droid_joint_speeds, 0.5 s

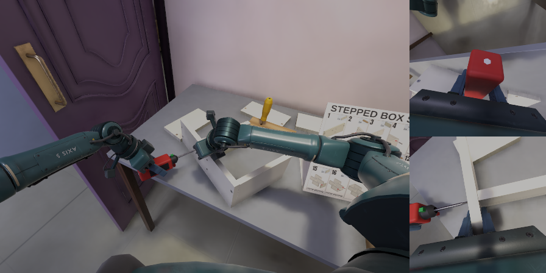R joints 48 47 -65 105 -141 67 48, 534 -203 89, 53 7 -85, 15 -99 0, 18. L joints 74 12 -96 60 -72 54 140, 536 -43 76, -5 -52 -85, 98 16 -15, 42. Torso joints 405. Base. Head -22 42. Camera 107 -31 580, 69 -28 -67, -37 -93 0

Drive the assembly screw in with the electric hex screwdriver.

[0.00, 0.00, 0.00, 0.00, 0.00, 0.00, 0.00, 1.00, 0.00, 0.00, 0.00, 0.00, 0.00, 0.00, 0.00, 0.71, 0.000, 0.000, 0.000, 0.000, 0.00, 0.00]
